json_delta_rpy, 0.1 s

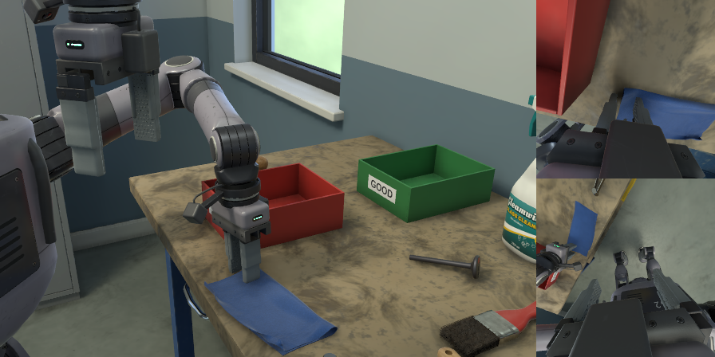R 336 57 305, 0 0 -100, 0 -100 0, 94. L 370 301 14, 5 -2 -100, 82 -57 5, 30. Camera 644 -379 485, -30 87 -39, 95 32 0

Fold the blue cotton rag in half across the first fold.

{"left": {"position": {"x": 1.6, "y": -0.9, "z": -0.1}, "rotation": {"roll": -0.1, "pitch": 0.0, "yaw": 0.4}, "grip": 0.00}}
